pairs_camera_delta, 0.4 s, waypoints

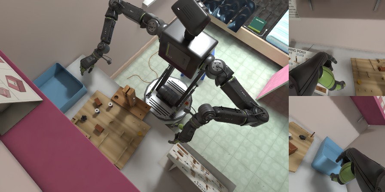R -410 -162 1268, -42 55 72, -65 38 -66, 25, tips 15 19 125, 15 74 125, 6 44 74, -10 40 66, -21 39 59. L 143 200 947, -57 18 80, 21 -91 35, 43, tips 15 -7 124, 16 -87 125, 6 -44 74, -10 -40 66, -21 -39 59. Base. Camera 1261, 1 -36 -93

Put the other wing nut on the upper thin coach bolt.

R: position x=-112 y=-24 z=-13 rotation rx=+9.4 ry=+12.8 rz=-12.7 thumb thumb_x=+0 thumb_y=+0 thumb_z=+0 index index_x=+0 index_y=+0 index_z=+0 middle middle_x=+0 middle_y=+0 middle_z=+0 ring ring_x=+0 ring_y=+0 ring_z=+0 little little_x=+0 little_y=+0 little_z=+0 | L: position x=-1 y=+0 z=+0 grip=+1 thumb thumb_x=+0 thumb_y=+0 thumb_z=+0 index index_x=+0 index_y=+0 index_z=+0 middle middle_x=+0 middle_y=-1 middle_z=-1 ring ring_x=+0 ring_y=+0 ring_z=+0 little little_x=+0 little_y=+0 little_z=+0 | base forward=+0 left=+0 turn_left=+0.0
